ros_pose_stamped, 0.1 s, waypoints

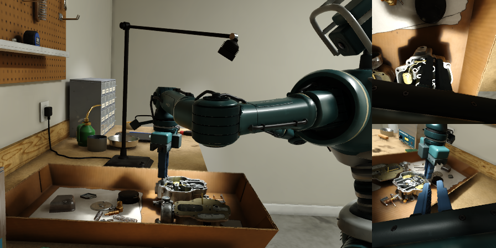R 409 217 178, 6 98 -21, 91 4 42, 12. L 406 396 87, 0 1 -100, 50 -86 0, 6. Camera -231 1007 368, 67 -73 -16, -73 -68 6
right_pose: {position: {x: 0.4088, y: 0.2173, z: 0.1779}, orientation: {x: -0.435, y: -0.645, z: -0.541, w: 0.318}}
right_gripper: {position: 0.0124}
left_pose: {position: {x: 0.4060, y: 0.3964, z: 0.0870}, orientation: {x: -0.965, y: -0.261, z: -0.002, w: 0.002}}
left_gripper: {position: 0.0064}

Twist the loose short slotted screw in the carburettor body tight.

right_pose: {position: {x: 0.4089, y: 0.2173, z: 0.1776}, orientation: {x: -0.436, y: -0.645, z: -0.540, w: 0.320}}
right_gripper: {position: 0.0133}
left_pose: {position: {x: 0.4059, y: 0.3963, z: 0.0874}, orientation: {x: -1.000, y: -0.028, z: 0.001, w: 0.003}}
left_gripper: {position: 0.0057}
